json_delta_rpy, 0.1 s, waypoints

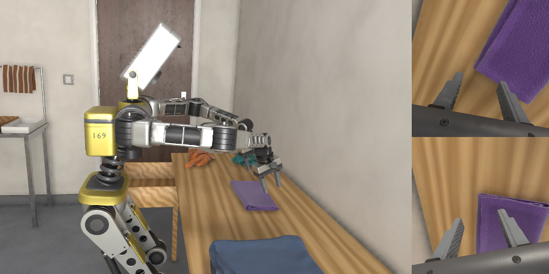R 603 -83 871, 32 5 -95, -91 -25 -32, 54. L 603 168 872, 29 1 -96, -92 -27 -29, 54. Base. Camera 141 -1213 1363, 15 96 -24, 99 -14 5

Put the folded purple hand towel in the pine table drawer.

{"right": {"position": {"x": -3.2, "y": 0.8, "z": 0.9}, "rotation": {"roll": -0.8, "pitch": 0.4, "yaw": 4.9}}, "left": {"position": {"x": -2.4, "y": -0.3, "z": 0.5}, "rotation": {"roll": -1.4, "pitch": 1.2, "yaw": 4.7}}}
